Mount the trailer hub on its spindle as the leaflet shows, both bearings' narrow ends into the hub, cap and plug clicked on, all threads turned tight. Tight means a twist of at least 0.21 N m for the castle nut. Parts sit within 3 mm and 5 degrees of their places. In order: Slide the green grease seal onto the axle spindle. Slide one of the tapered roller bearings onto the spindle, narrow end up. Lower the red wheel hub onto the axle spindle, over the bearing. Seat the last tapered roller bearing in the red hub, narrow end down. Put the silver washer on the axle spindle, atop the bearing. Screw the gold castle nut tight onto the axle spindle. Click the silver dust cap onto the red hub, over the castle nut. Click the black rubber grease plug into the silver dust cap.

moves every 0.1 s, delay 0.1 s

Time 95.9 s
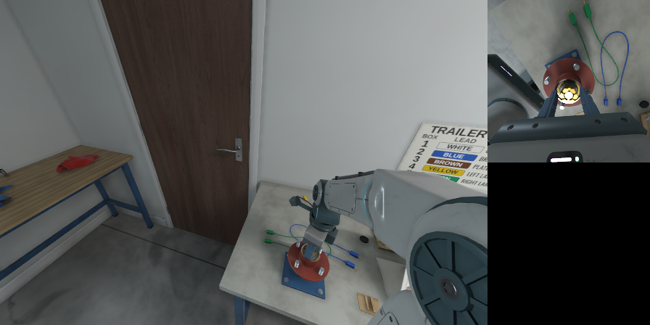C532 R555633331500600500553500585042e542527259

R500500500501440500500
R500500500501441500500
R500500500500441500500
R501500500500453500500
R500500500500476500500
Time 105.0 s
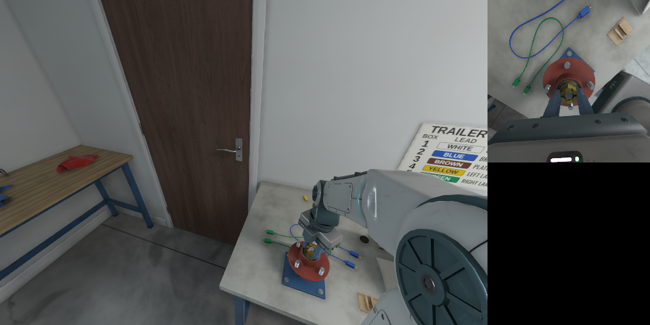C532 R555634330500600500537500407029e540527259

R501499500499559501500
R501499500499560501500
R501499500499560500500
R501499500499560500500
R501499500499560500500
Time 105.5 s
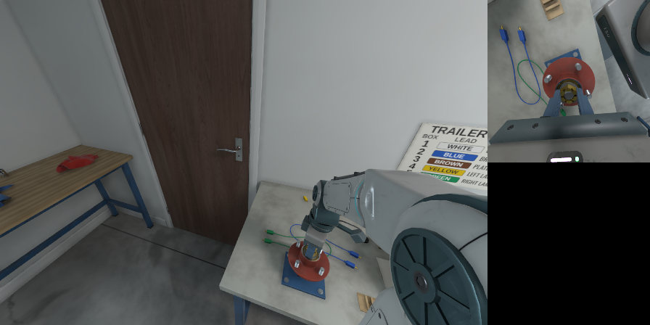C532 R555634331500600500435500424029e539527259

R501499500499547501500
R501499500499523501500
hold
R501499500500501500500
hold
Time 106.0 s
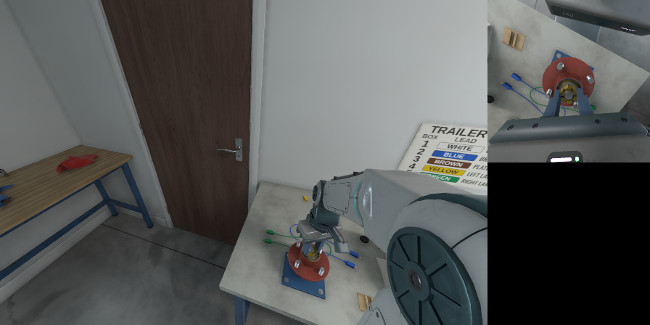C532 R555634331500600500402500479029e539527259

hold
hold
R501499500500499500513
hold
hold
hold
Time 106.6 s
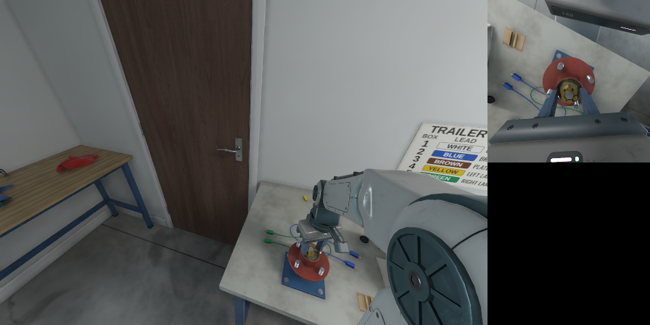C532 R556634331500600501402500479042e538527259

R499500500500487500500
R500500499500464500500
R500500499500447500500
R500500500500441500500
R500500500500440500500
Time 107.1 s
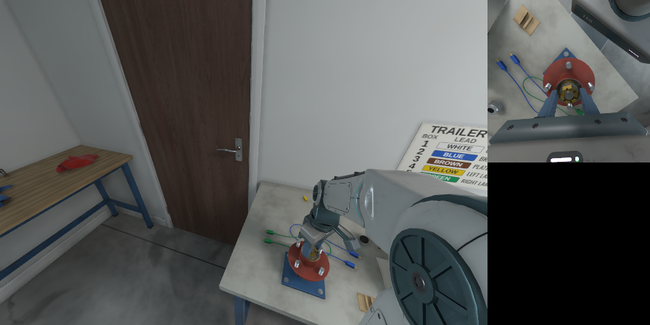C532 R556634330500600500421500439042e539527259

R500500500500440500500
R500500500501440500500
R500500500501440500500
R500500500500441500500
R500500500500441500500
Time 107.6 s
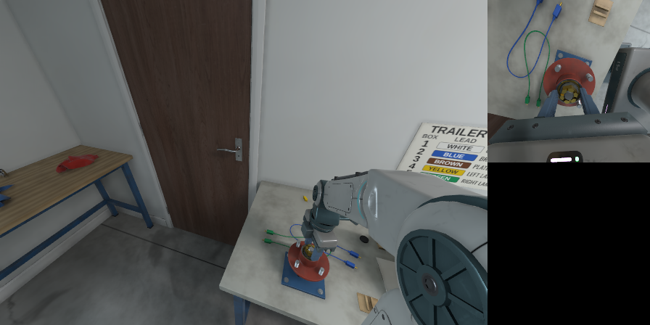C532 R555634331500600500519500402042e540527259

R500500500500440500500
R500500500501440500500
R500500500501441500500
R500500500500441500500
R501500500500440500500
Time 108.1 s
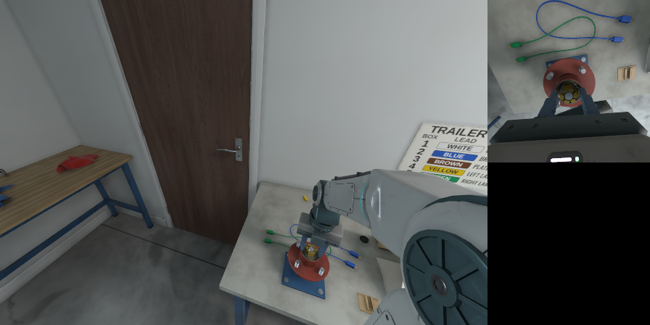C532 R555634331500600500596500471042e541527259

R500500500500440500500
R500500500501441500500
R500500500501441500500
R500500500501440500500
R500500500500440500500
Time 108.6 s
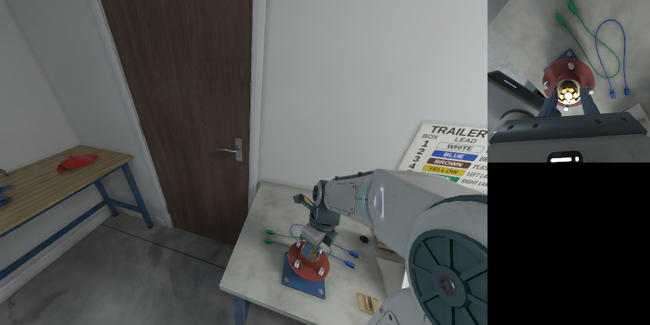C532 R555634331500600500570500571042e542527259

R500500500500440500500
R500500500501441500500
R500500500501441500500
R500500500501440500500
R500500500500453500500
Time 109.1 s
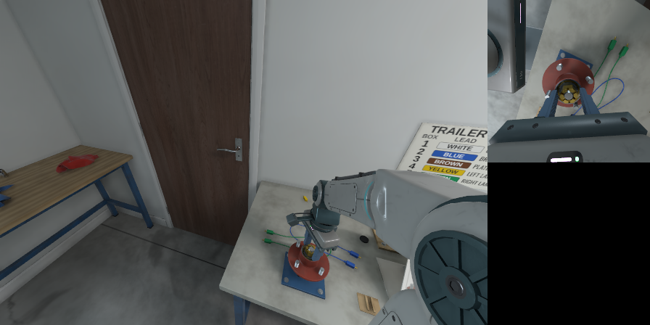C532 R555634331500600500469500595042e543527259

R501500500500477500500
R500500500500494500460
R500500500500499500460
R500500500500500500464
hold
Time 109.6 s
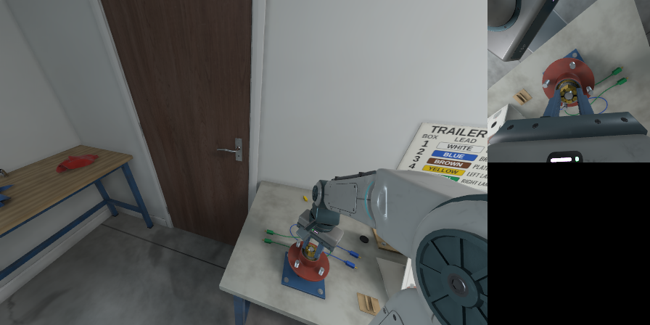C532 R555634331500600500432500574029e543527259

R500500500500514500500
R500500500500537500500
R500500500500553500500
R500500500500558500500
R500500500499559500500
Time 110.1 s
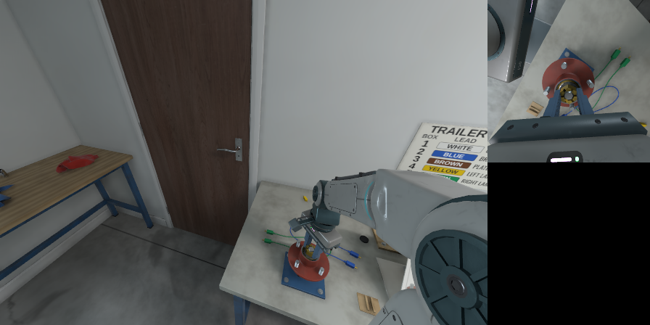C532 R555634331500600500471500596030e543527259

R500500500499560500500
R500500500499560500500
R500500500499560500500
R500500500499560500500e495500502
R500500500499560500500
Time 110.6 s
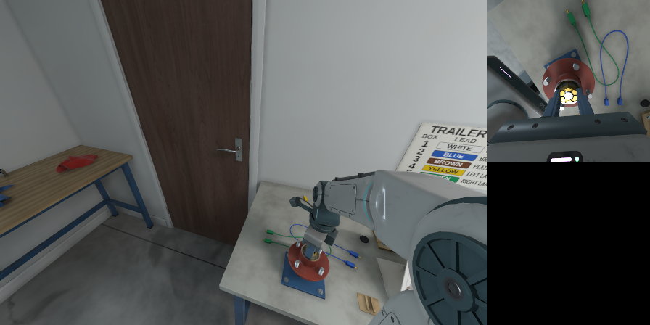C532 R555634331500600501572499570030e542527259

R500500501499560501500
R500500501499559501500
R500499501499559501500
R500499501499560501500
R501499501499560501500
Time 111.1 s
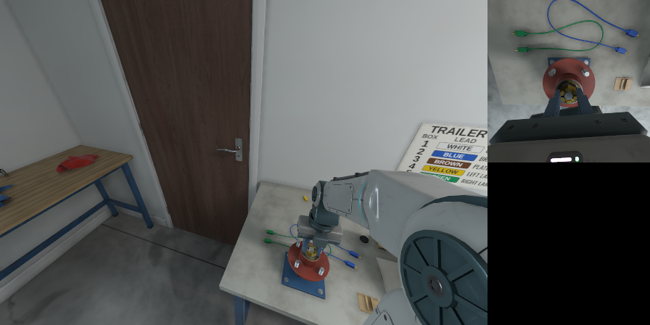C532 R555634330501600500595500469029e540527259

R501499501500560501500
R501499501500560501500
R501499500500560500500
R501499500500559500500
R501499500499559500500
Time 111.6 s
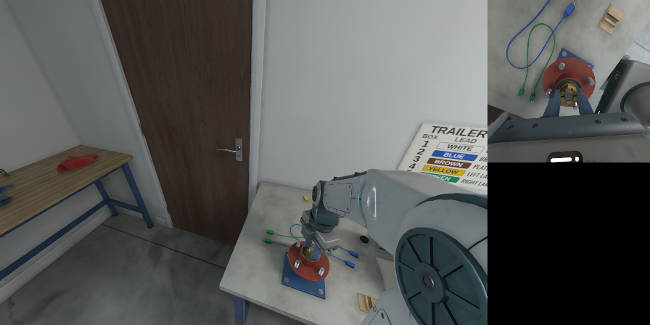C532 R555634330500600500516500401029e540527259

R501499500499560501500
R501499500499560501500
R501499500499560500500
R501499500499560500500
R501499500499547500500
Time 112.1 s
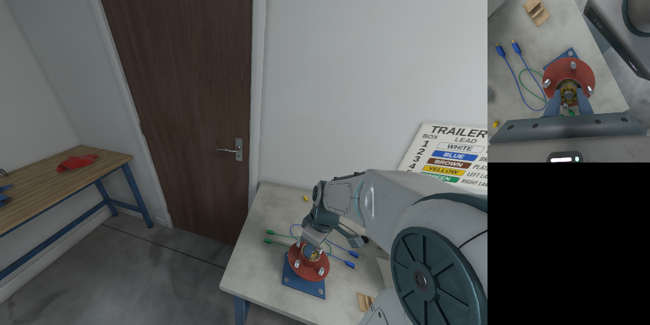C532 R555634331500600500420500440029e539527259

R501499500499523500500
hold
hold
R500499500500500500513
hold
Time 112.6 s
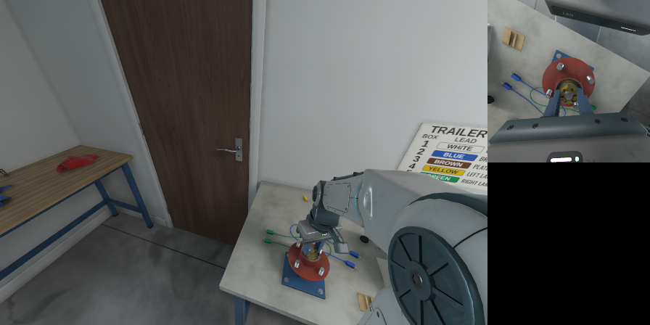C532 R555634331500600500402500479029e539527260

hold
hold
R500500500499496500500
R500500500500476500500
R501500500500454500500
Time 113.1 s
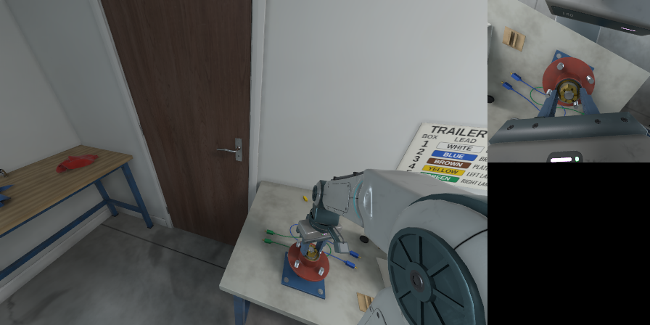C532 R555634331500600500403500477042e539527260

R500500499500442500500
R500500500500440500500
R500500500501440500500
R500500500501441500500
R500500500500441500500
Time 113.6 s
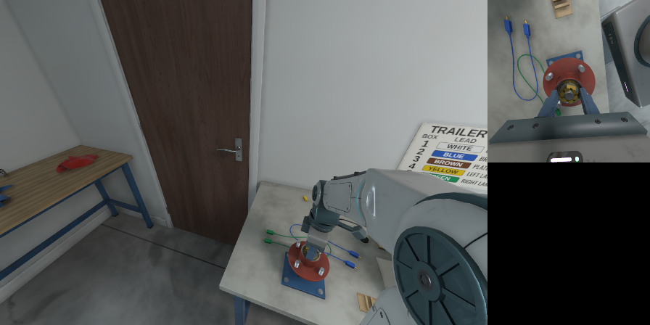C532 R555634331500600500465500406042e540527259

R500500500500440500500
R501500500500440500500
R500500499501440500500
R500500500500441500500
R500500500500441500500
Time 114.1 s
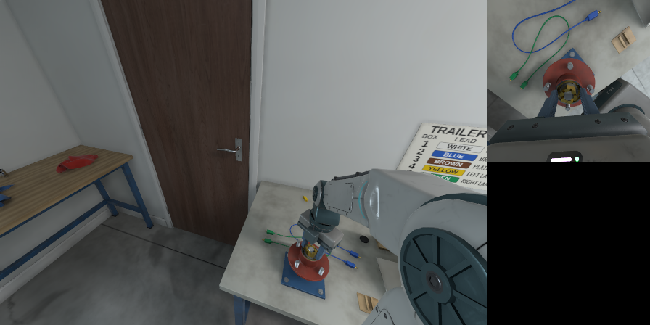C532 R555634331500600500567500426042e541527259

R500500500500440500500
R500500500501440500500
R500500500501440500500
R500500500500441500500
R500500500500441500500
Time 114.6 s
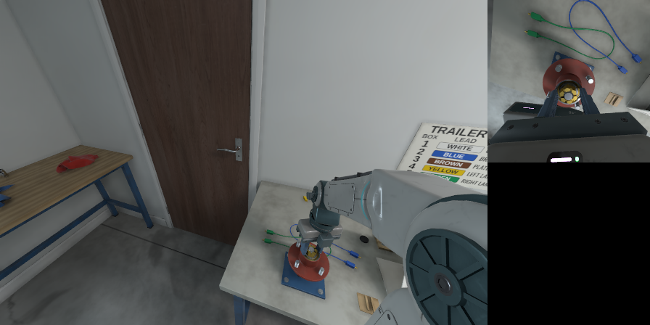C532 R556634331500600500597500525042e541527259

R500500500501440500500
R500500500501440500500
R500500500500441500500
R500500500500441500500
R500500500501440500500
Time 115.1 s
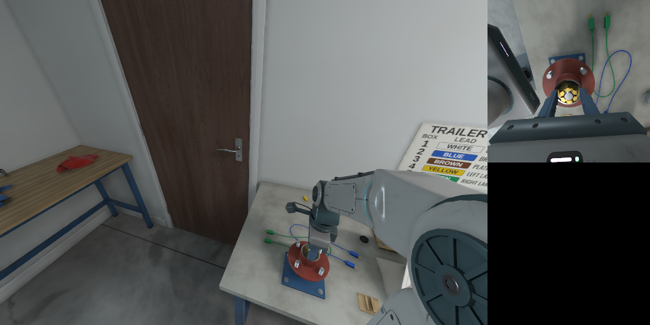C532 R555634331500600500523500597042e542527259

R501500500501440500500
R500500500501444500500
R500500500500465500500
R500500500500487500460
R500500500500498500460
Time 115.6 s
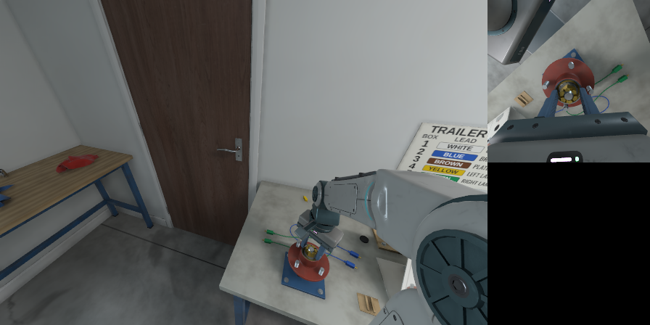C532 R555634331500600500434500575042e543527259

R500500500500500500461
hold
R500500500500504500500
R500500500500525500500
R500500500500546500500
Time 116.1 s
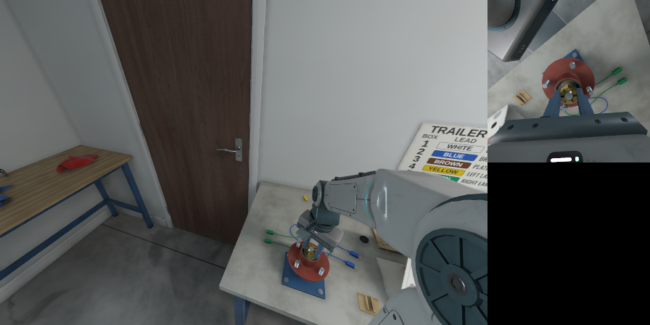C532 R555634331500600500434500575029e543527259

R500500500500557500500
R500500500499559500500
R500500500499560500500
R500500500499560500500
R500500500499560500500
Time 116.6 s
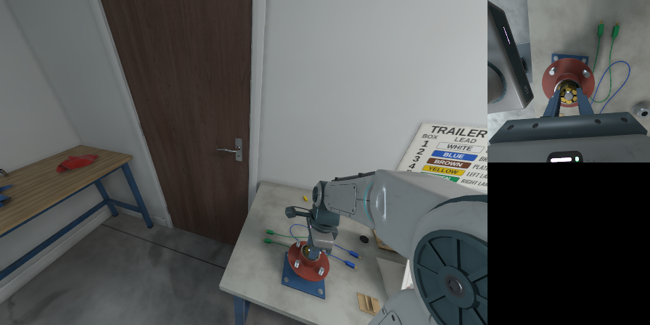C532 R555634331500600501525499597029e542527259

R500500500499560500500e495500502
R500500500499560501500
R500500500499560501500
R500500501499559501500
R500500501499559501500
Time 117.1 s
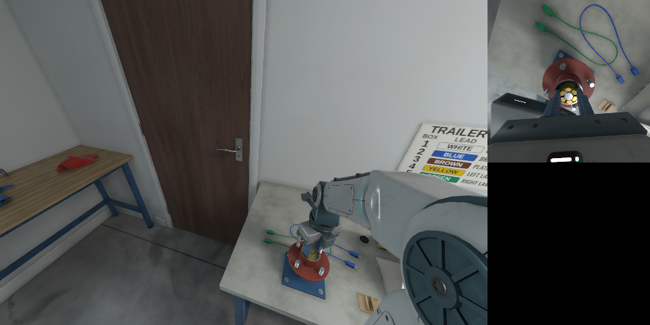C532 R556634330501600501598499522029e541527259

R500500501499560501500
R500499501499560501500
R501499501500560501500
R501499501500560501500
R501499500500560501500
